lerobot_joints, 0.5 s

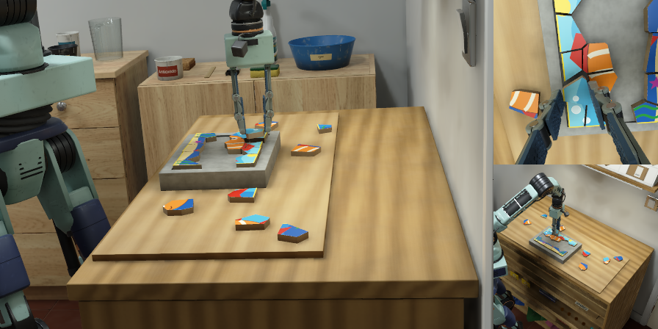R joints 3 50 41 98 -41 49 -75, 495 233 93, 0 1 -100, -76 -66 0, 38. Torso joints 414. Base. Camera 1510 -1037 491, -61 74 -29, 78 62 -7
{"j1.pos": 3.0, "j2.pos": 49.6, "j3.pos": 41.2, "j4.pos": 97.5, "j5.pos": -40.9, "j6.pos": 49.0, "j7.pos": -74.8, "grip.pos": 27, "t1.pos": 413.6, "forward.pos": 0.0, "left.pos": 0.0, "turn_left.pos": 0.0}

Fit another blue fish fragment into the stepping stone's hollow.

{"j1.pos": 3.0, "j2.pos": 50.4, "j3.pos": 40.7, "j4.pos": 97.6, "j5.pos": -41.4, "j6.pos": 48.2, "j7.pos": -74.6, "grip.pos": 1, "t1.pos": 413.6, "forward.pos": 0.2, "left.pos": -0.2, "turn_left.pos": 0.0}
